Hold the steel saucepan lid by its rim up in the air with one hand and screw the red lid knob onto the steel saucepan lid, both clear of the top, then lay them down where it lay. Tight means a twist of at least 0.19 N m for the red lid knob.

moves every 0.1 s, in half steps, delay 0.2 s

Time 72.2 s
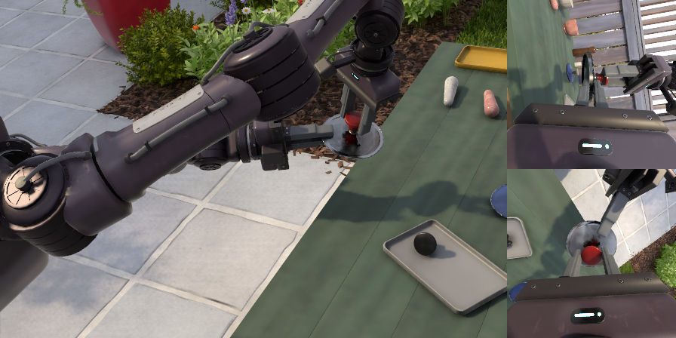C535 R521675525481595523467471590037e492607446 L512681527600498497498403477007e367677523

hold
hold
R496498498500500500500
hold
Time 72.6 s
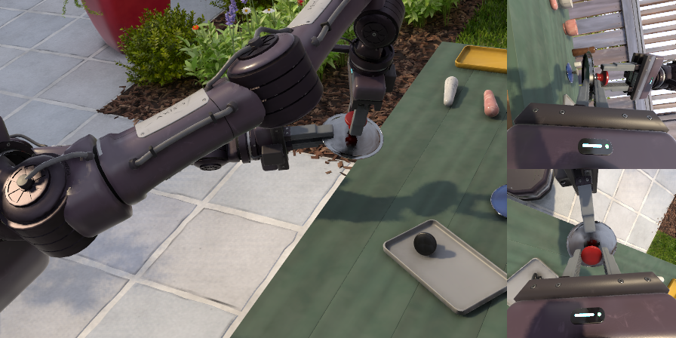C535 R521676525481595523506477597045e492608447 L512681527600498497498403477007e366677523

hold
hold
R494500497509456489500
R496498496519414479500
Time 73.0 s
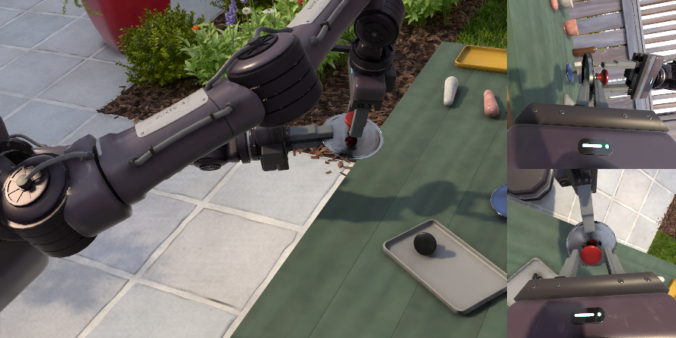C535 R521676525480595523502477597046e492608447 L512681527600498497498403477007e366677524

R497498497522400476500
R497498497520398475500e491482508
R496498498520398475500
R496496498522398474500
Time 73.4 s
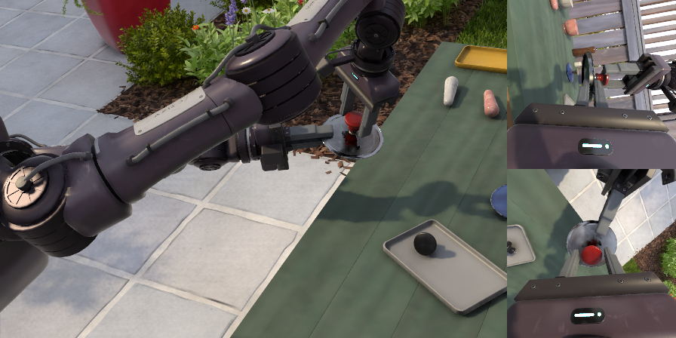C535 R521676525480595523438469572046e491605446 L512681527600498497498403477007e366677523

R496498498522398474500
R497498497520398475500
R497498497520398475500e496498510
R496498498522398474500
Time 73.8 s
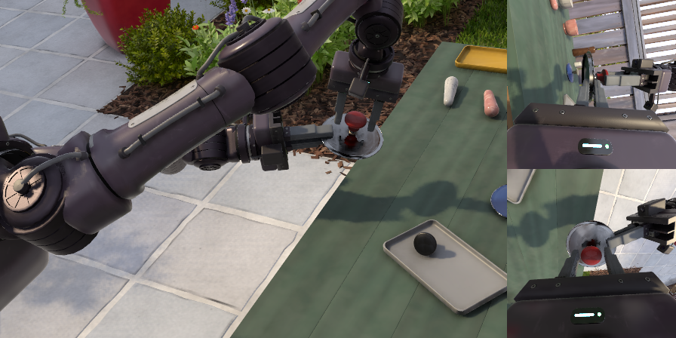C535 R522676525480595523402479502046e490602446 L512681527600498497498403477007e366677523

R496498498522398474500e500504506
R496496498520398475500
R497498497520398475500e500506511
R496498498522398474500
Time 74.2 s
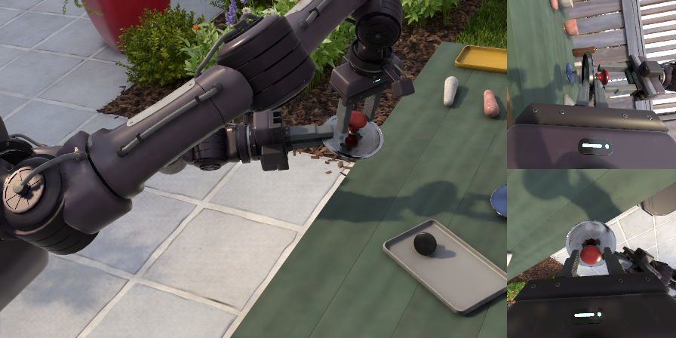C535 R521676524480595523435505424046e490601445 L512681527600498497498403477007e366677523

R497500497520400475500e500506508
R497498497520398475500
R496498498520398475500e498506513
R494496500522398474500e501510510
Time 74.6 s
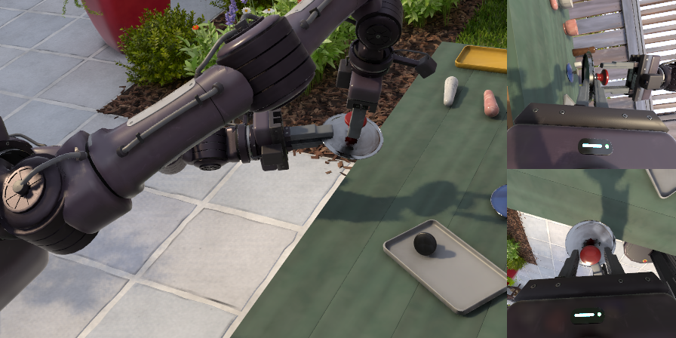C535 R521676524480595523510525404046e490601445 L512681527600498497498403477007e366677523

R496498498520398475500
R497498497520398475500e497500511
R496496498522398476500e501508510
R496498498522398476500
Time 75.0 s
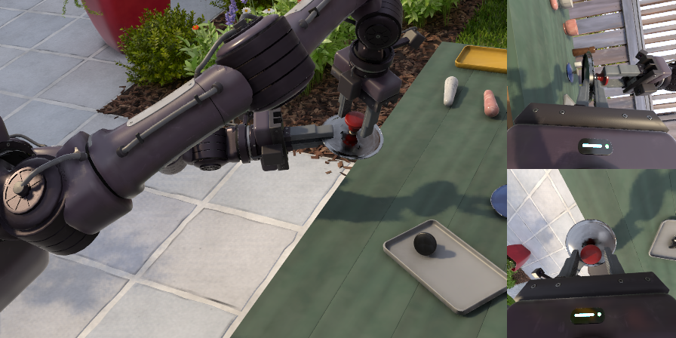C535 R521676524481595523571530436046e490601445 L512681527600498497498403477007e366677524

R497500497522398474500e500504508
R496498498522398474500
R496498498520398475500e498506513
R496496498520398475500e500508514
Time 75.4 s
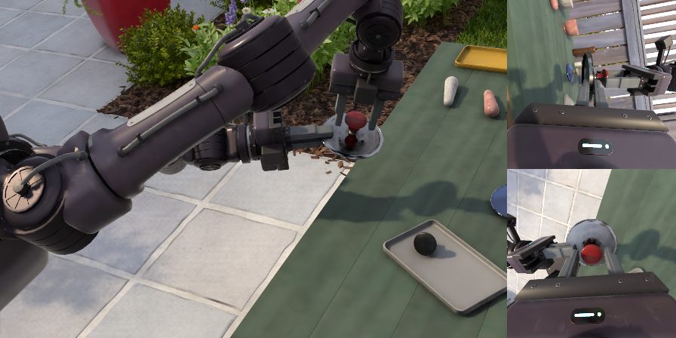C535 R521676524480595524598518510046e490601445 L512681527600498497498403477007e366677523

R497498497520398475500
R497498497520404478488
R496498498512442486500
R496498498504480496500
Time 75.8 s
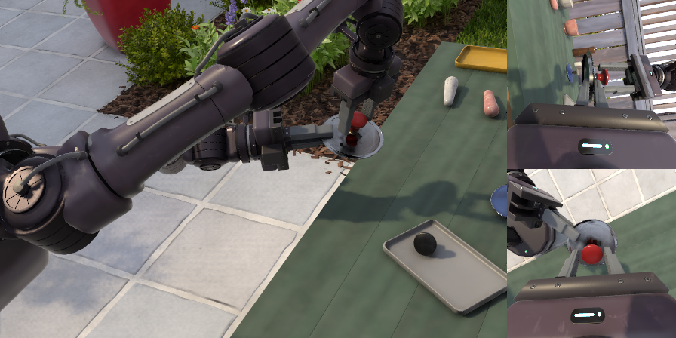C535 R522676524480595523564495576046e489600445 L512681527600498497498403477007e366677523

R496498498
hold
hold
R496498498499508501500
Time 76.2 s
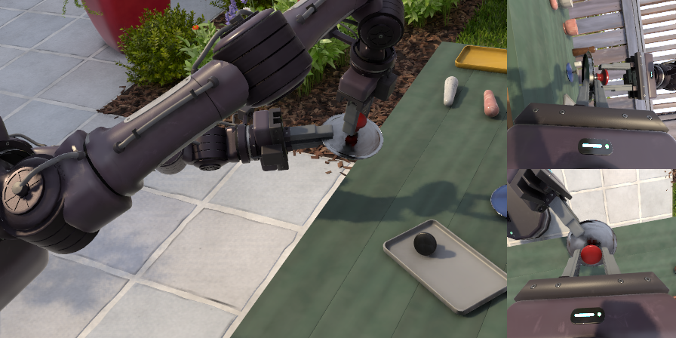C535 R522676524480595524557492582037e489600445 L512681527600498497498403477007e366677523

R496498498490546510500
R496498498481588521500
R496500498478608526500
R496500498478610526500
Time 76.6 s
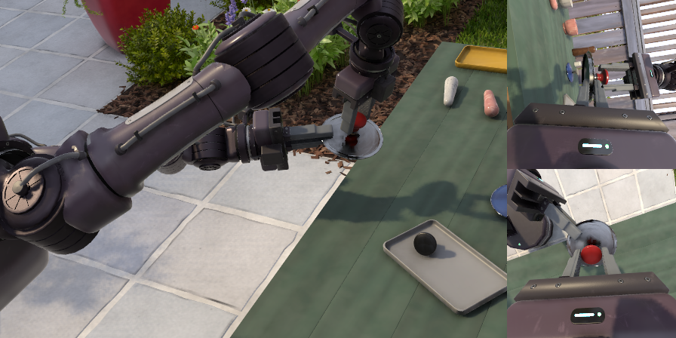C535 R521676525480595524587506549037e490602446 L512681527600498497498403477007e366677524

R496498498478610526500
R497498497475610526500e500514511
R496498498475610526500
R496498498477610525500e498504510
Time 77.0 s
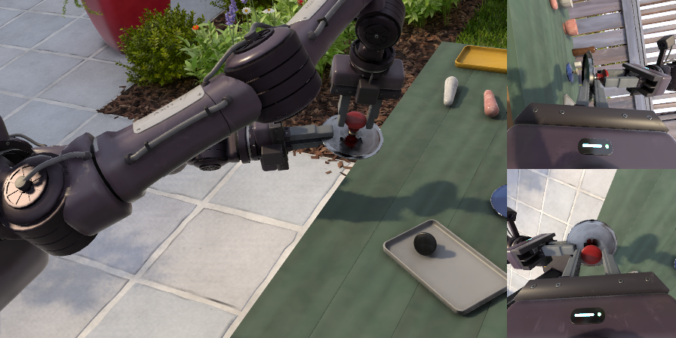C535 R521676524480595524594526476037e491606446 L512681527600498497498403477007e366677523

R496500498477610525500e497498506
R497498497477610525500e497498508
R497498497477610525500e498504513
R497500497475610526500e495502513
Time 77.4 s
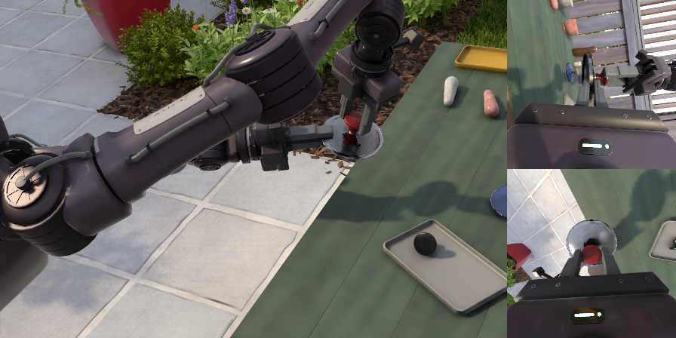C535 R521676525480595524528529408037e492606446 L512681527600498497498403477007e366677523

R497500497475610526500e494498514
R496498498475610526500e495500513
R494498497475610526500e497502514
R494500497477610528500e497502514
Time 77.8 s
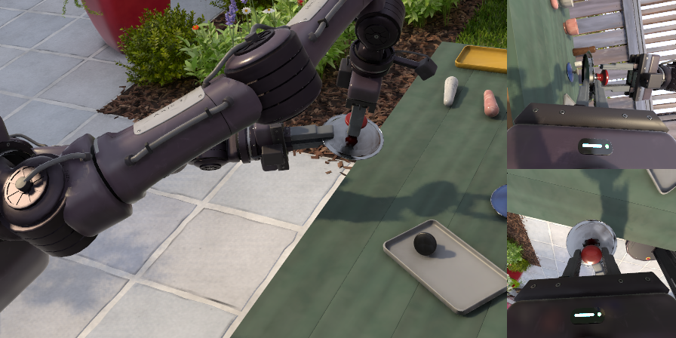C535 R522676525481595524455513412037e491606446 L512681527600499497498403477007e367677524

R496500496477610528500
R496498496477610528500e497502514
R496498498477610528500e495496513
R494498497477610528500e497500514
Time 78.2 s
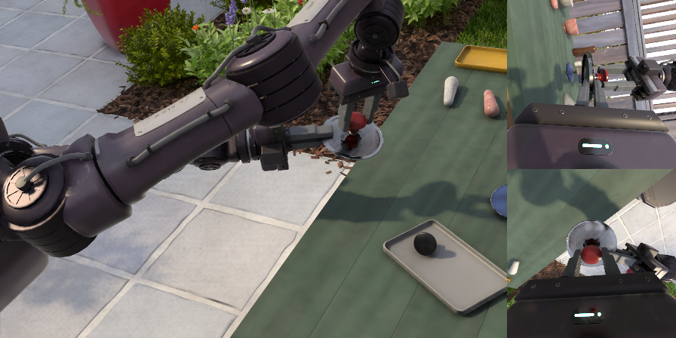C535 R522676525480595524404486475037e492606446 L512681527600499496498403477007e366677524

R494498497477610528500e497502514
R494500497477610528500e497502511
R496498498477610528500e497500511
R496498498477610528500
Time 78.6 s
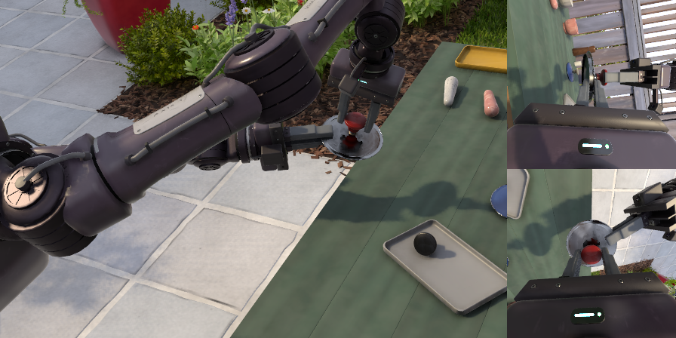C535 R522676525480595524431469565037e491606446 L512681527600498496498403477007e366677524

R494498497475610526500e500514511
R494500497478602524510
R496498498487564515509
hold
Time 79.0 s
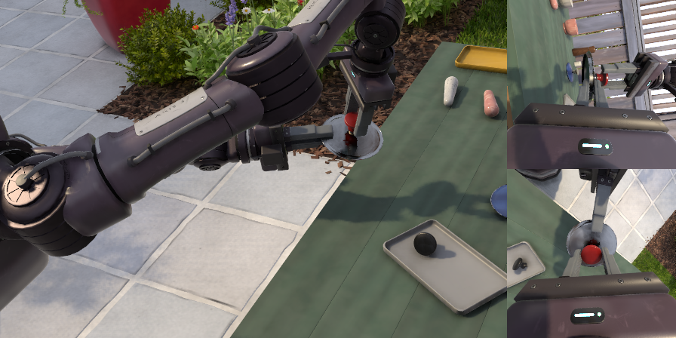C535 R521676525480595523502476597037e492608446 L512681527600498497497403477007e366677524

hold
R494498497500500500500
hold
hold
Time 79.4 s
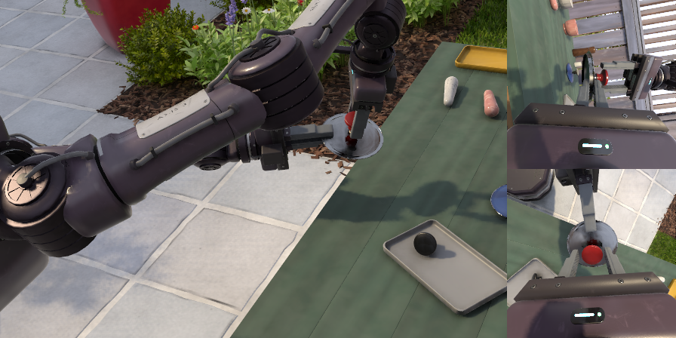C535 R521676525480595523506477597046e492609446 L512681527600498497498403477007e366677523

hold
R496498498510454487500
R496498498519406476500e491482508
R496496498522392474500
R497496500523390472500
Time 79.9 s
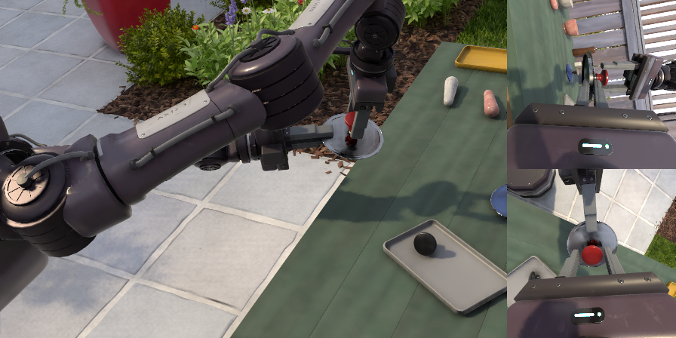C535 R521676525480595524482473594046e492607446 L512681527600498497498403477007e366677523

R497498500523390472500
R497498497522390474500e489480508
R496498498522390474500
R496496498523392472500e497498508
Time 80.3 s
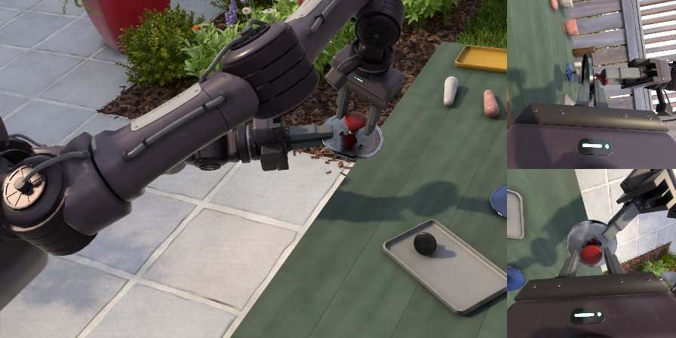C535 R521676525480595523414472543046e490602446 L512681527600498497498403477007e366677523

R496498498523392472500e503510509
R497498497522392474500
R496498498522390474500e497502511
R496496498523390472500
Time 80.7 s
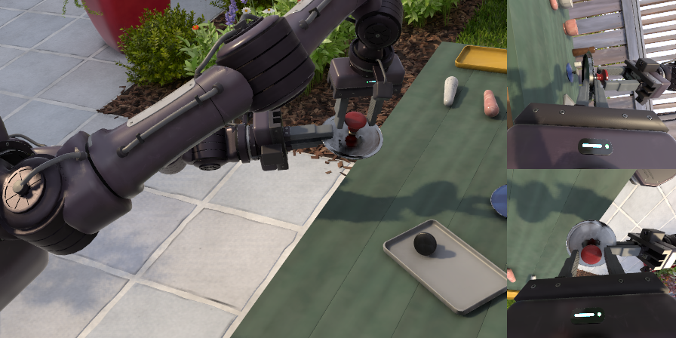C535 R522676525480595523413494451046e490601446 L512681527600498497498403477007e366677523

R497498500523390472500e500506508
R496498498523390472500e500508511
R497500497522392474500e498506510
R496498498522392474500e498504510
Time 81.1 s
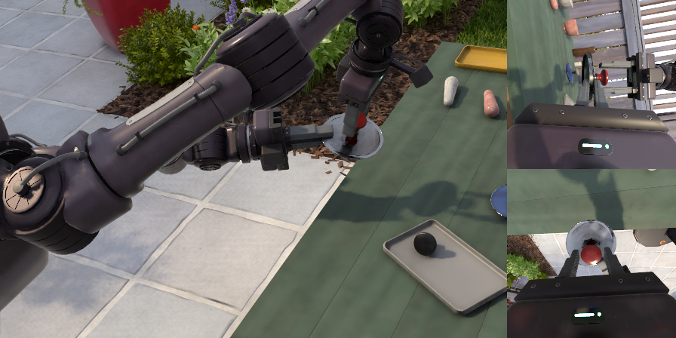C535 R521676525480595523469517406046e490602446 L512681527600498497498403477007e366677523

R496496498523390472500
R496498498523390472500e498504510
R496496498523390472500e501510510
R497498497522392474500
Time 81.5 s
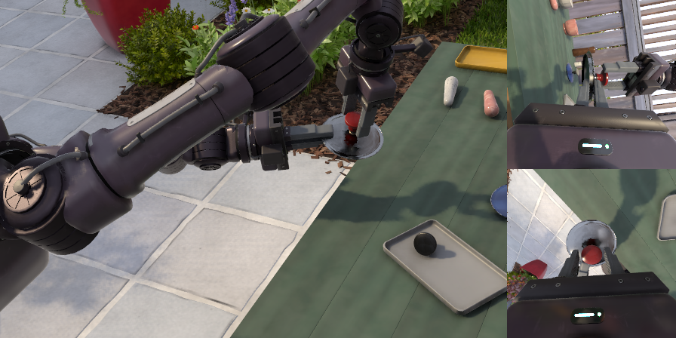C535 R521676525480595523552530420046e490601446 L512681527600498497498403477007e366677523

R496498498522390474500e497502511
R496498498522390474500e498508513
R497498497522390474500e498506513
R496498498522390474500
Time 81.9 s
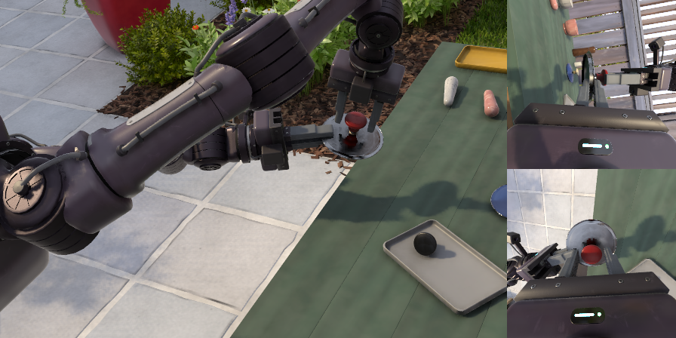C535 R521676525480595523598520502046e490602446 L512681527600498497498403477007e366677523

R496498498525390474500e497498508
R496498498523398475460
R497498497513438485460
R496496498503478494460
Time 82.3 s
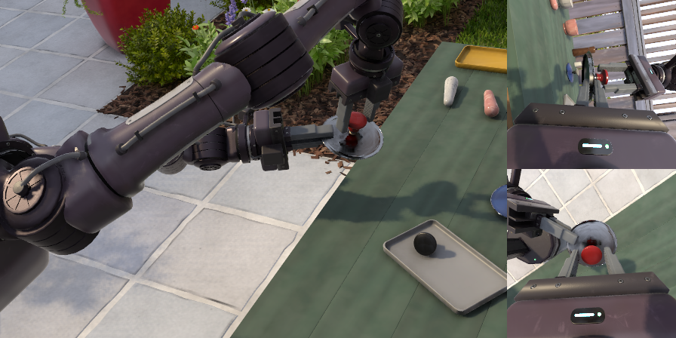C535 R521676525480595524573498569046e489601445 L512681527600498497498403477007e366677524

hold
hold
R497498497500502500463
R497498497499508501500
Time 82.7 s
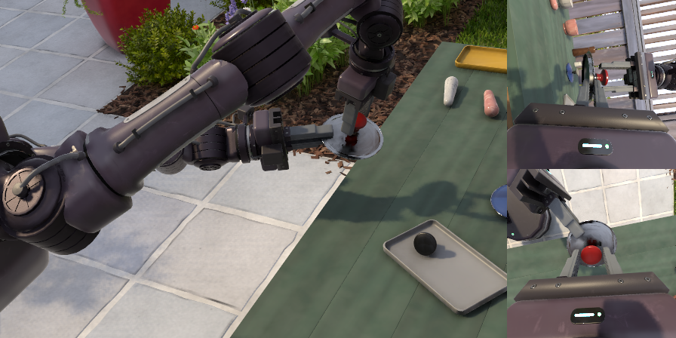C535 R521676525480595523558493581037e489600446 L512681527600498497498403477007e366677524

R496498498491544511500
R497498500484584521500
R496500498480600525500
R496500498478602524500
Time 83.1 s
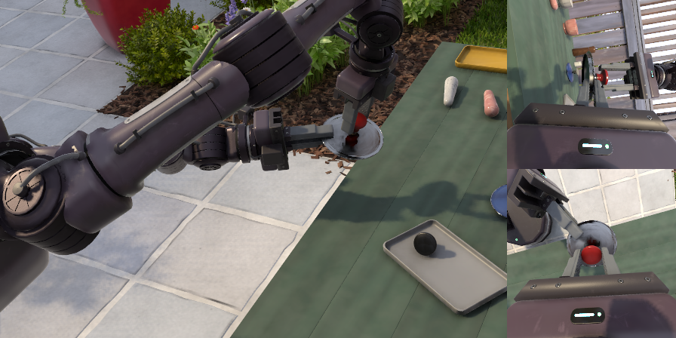C535 R521676525480595523576500565037e490602446 L512681527600498497498403477007e366677524

R496498498478602524500
R496498498478604524500
R497498497478604524500e500506508
R497500497478604524500e497498508
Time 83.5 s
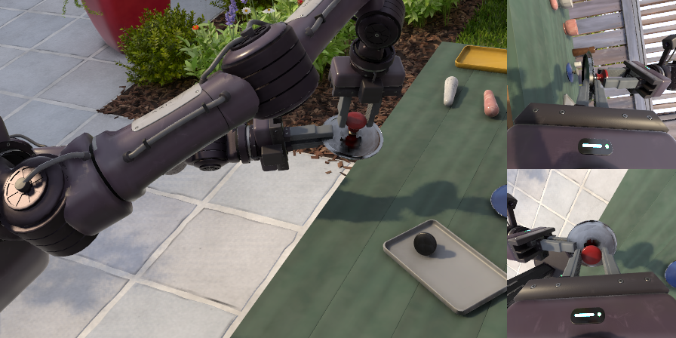C535 R521676525480595524595525482037e491606446 L512681527600498497497403477007e366677523

R496498498478602524500
R496498498478602524500e498504513
R496500498477604525500e495498513
R494500497478600524500e495498513
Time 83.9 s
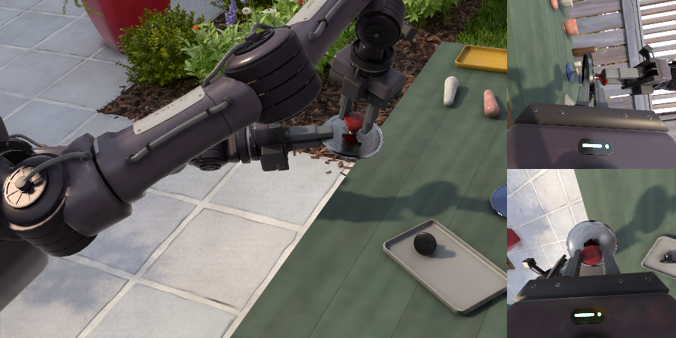C535 R522676525480595524548531418037e492606446 L512681527600498497497403477007e366677523

R494498497481584521500e495498513
R494498497486566517500
R496498498487552512500
R496500498490540510500e494500517
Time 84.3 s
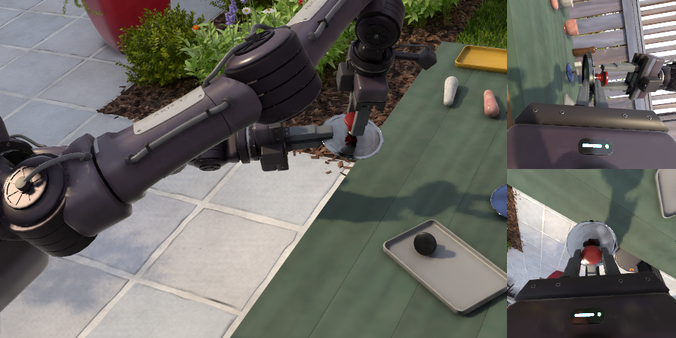C535 R522676525480595524484521404037e492606446 L512681527600498497498403478007e366677523

R496498498493530507500
R494498497494524506500
R494498497
hold
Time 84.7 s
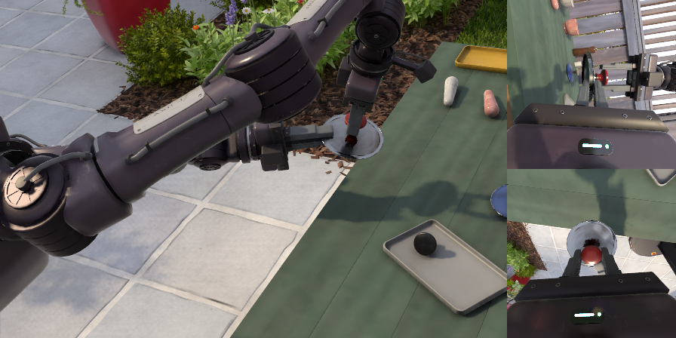C535 R522676525481595524461515409037e492606446 L512681527600498497498403478007e366677524

R496498498499502501500
hold
hold
hold
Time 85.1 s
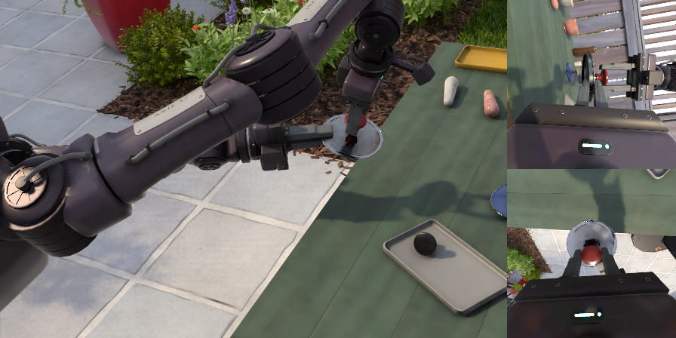C535 R522676525480595524458514410037e492606446 L512681527600498497498403478007e366677524

R494498497497514503500
R496498498494526506500
R496498498491532508500e494500517
R496498498491530508500
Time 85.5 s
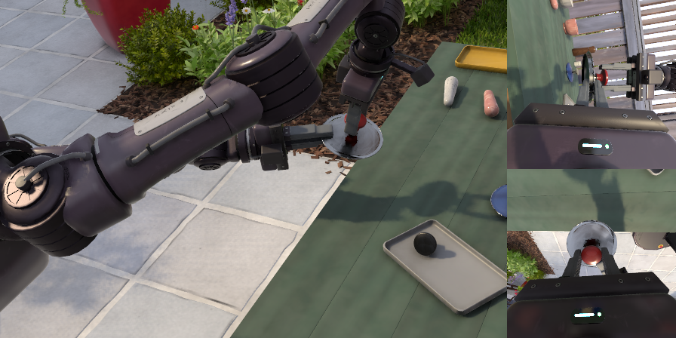C535 R522676525481595524449511414037e492607446 L512681527600498497498403478007e366677524

R494498500496518504500
R494498500499508501500
hold
R496498498
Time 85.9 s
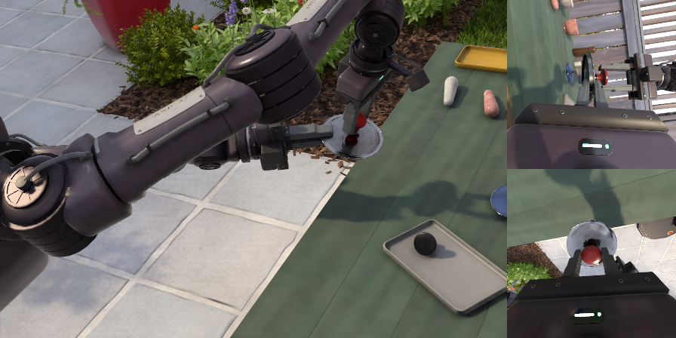C535 R522676525481595524438507422037e492607446 L512681527600498497498403478007e366677524

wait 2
R496498498497512503500
R496498498494524506500
R494496500493528507500e494496514
R496496501496528507500
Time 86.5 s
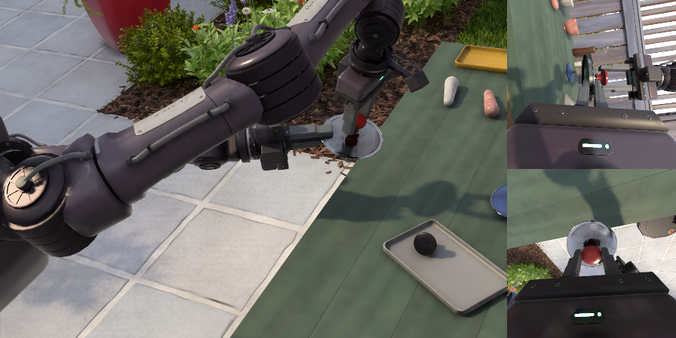C535 R522676524481595523432504427037e492607446 L512681528600499497498402478008e366677524

R496494504496528507500e494496514
R497496503496528507500
R498494504497522506500
R500494506498518504500
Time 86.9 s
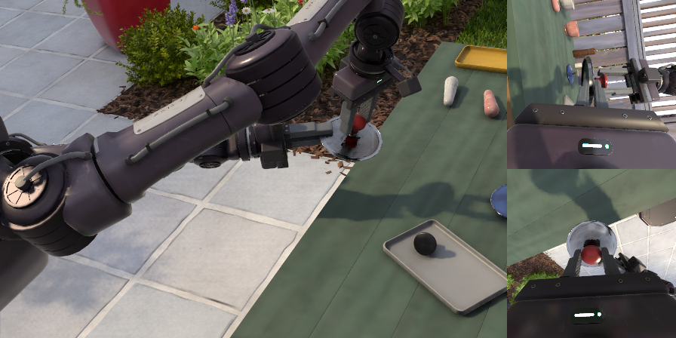C535 R521676524480595522422498438037e491606446 L512681529600499498499402479008e367677524

R498494507500516503500
R498494507500514500500
R497492506500514503500
R496498498500498500500 L496496498500500500500
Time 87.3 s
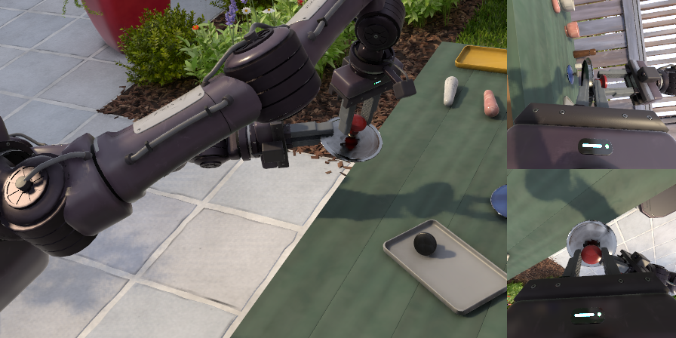C535 R521676524480596522416495446037e491606446 L512681529600499498499402479008e367676524

hold
hold
hold
hold
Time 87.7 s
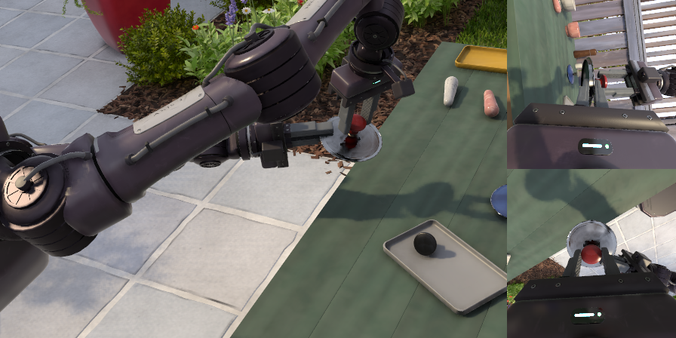C535 R521676524480595523416496445037e491606446 L512681529600500499499402479007e367676524

R496498496497512503500
R496498496494526506500
R496498498491532508500e493496518
R497496500493532510500
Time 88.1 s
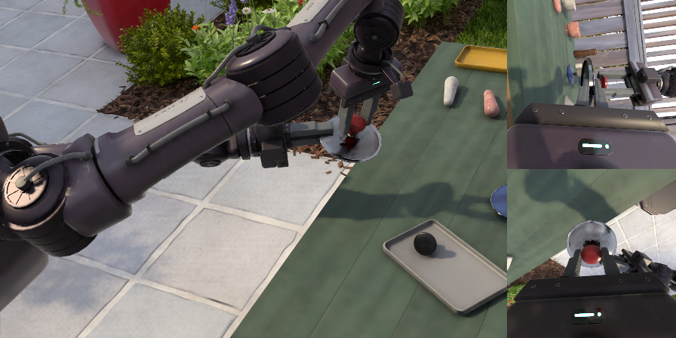C535 R521677523480595522412493452037e492607445 L512680529600500498499402480008e367676524

R498494504496524504500
hold
hold
hold
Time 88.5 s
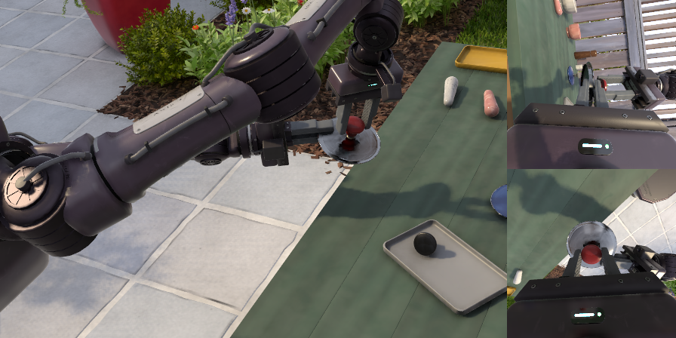C535 R520677523480596521407488464037e491606446 L513681530600500500500402480008e367676524

hold
R500494503506488497500
R500494503509472492518
R499494501506478494500
hold
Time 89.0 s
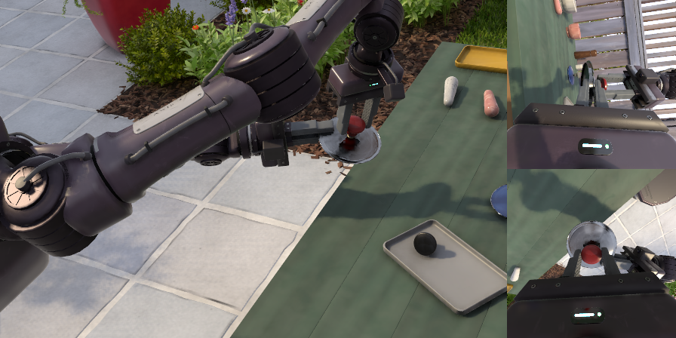C535 R521677524480596522411492454037e491605446 L513680529600500499500402479008e367676524

R497498500
hold
L497498500
R496498498501496499500
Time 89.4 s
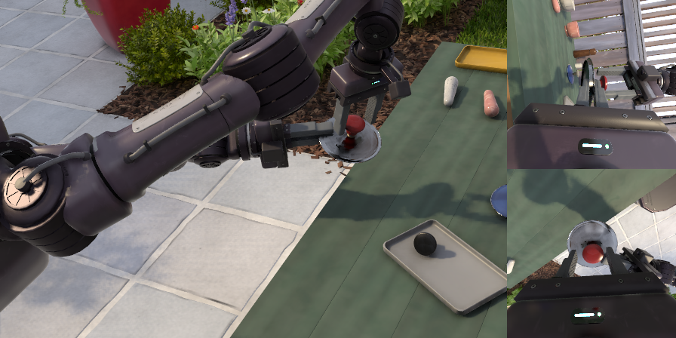C535 R521676524480595522413493451055e491605446 L512681529600499498499402479007e367677524

R496498498506478494500
R496498496510458490500
R496498496513436485500
R496498498516420482500e490482510
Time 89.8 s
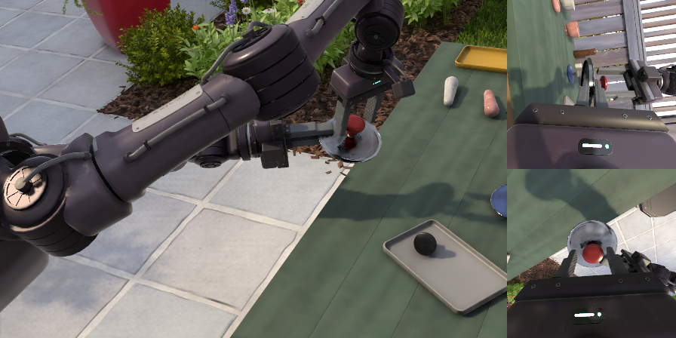C535 R521676524480595522426500433055e491605446 L512681529600499498499402479007e367676524

R494498500517414481500
R494500497519412479500e496496507
R494500497519412479500e500506506
R497500497519414479500
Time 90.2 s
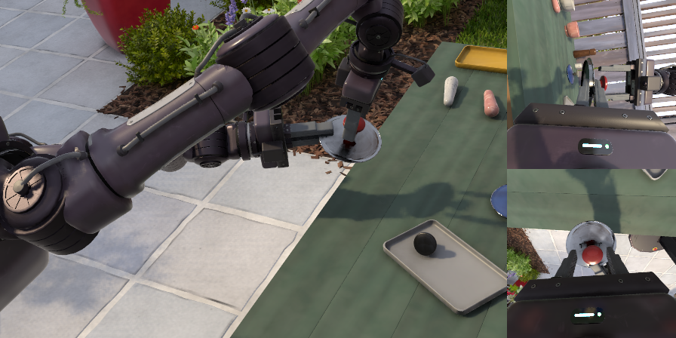C535 R521677524480595522476517404055e490602446 L512681529600499498499402479007e367676524

R496498498519414479500e500504508
R496498498520414478500
R496500498529420472500e518522461
R496498498540430467500e531542417
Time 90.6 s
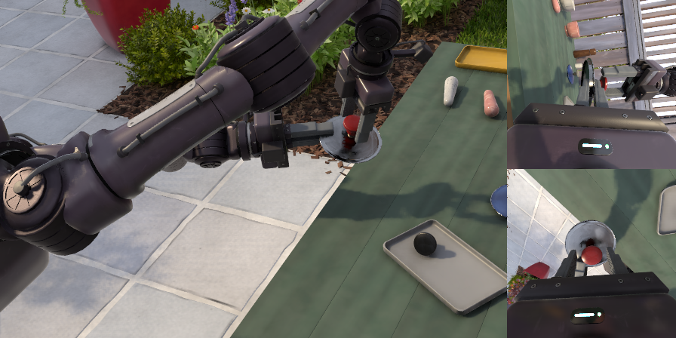C535 R521677524481595524550530419055e490602444 L512681529600499498499402479007e367676524

R500498497550438460500
R501496501556448454500
R498494504563472453500
R497494506567494460500
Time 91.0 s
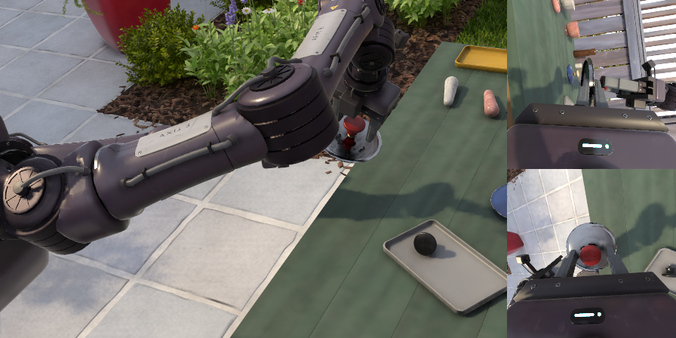C535 R521677524492587549584532457055e496612421 L513681528600499498499402479007e367676524

R496492504560506473500
R497494503544510485500
R499496501524508493500
hold
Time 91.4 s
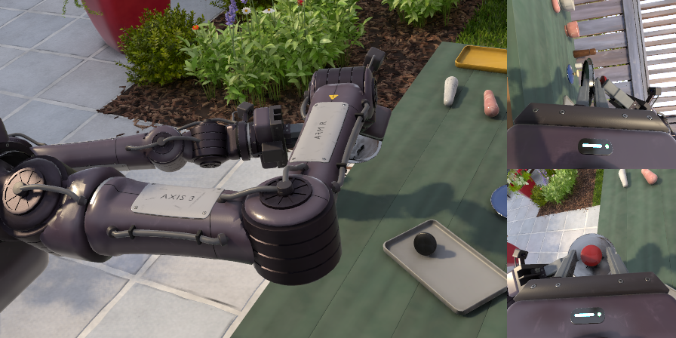C535 R521676525510559580591527469055e492628397 L512681529600499498499402479007e367676524

hold
hold
hold
hold
R496498498500500500460
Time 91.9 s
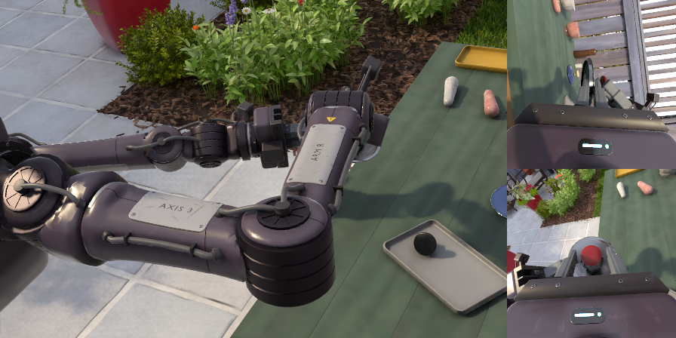C535 R521676525511556582591528469055e491629396 L512681529600499498499402479007e367676524

R496498498500500500460
R496498498500500500460
R497498500500500500460
R497498500500500500462
hold
